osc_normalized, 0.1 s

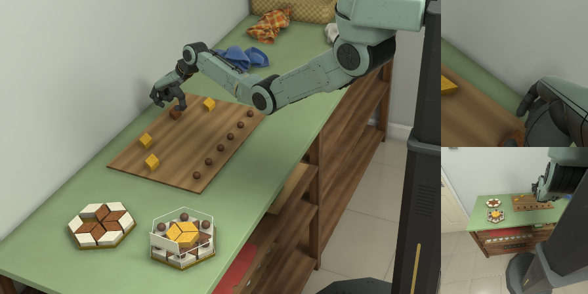R 813 -242 837, -1 0 -100, 100 -6 -1, 26, tips 23 25 129, 22 88 130, 8 52 89, -13 48 79. Base. Camera -228 1336 1996, 39 -72 -58, -90 -42 -8

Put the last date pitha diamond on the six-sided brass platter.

[0.003, -0.055, -0.002, -0.003, -0.003, 0.009, 0.55, 0.000, 0.000, 0.000, 0.000, 0.000, 0.000, 0.000, 0.000, 0.000, 0.000, 0.000, 0.000, 0.000, 0.000, 0.000]
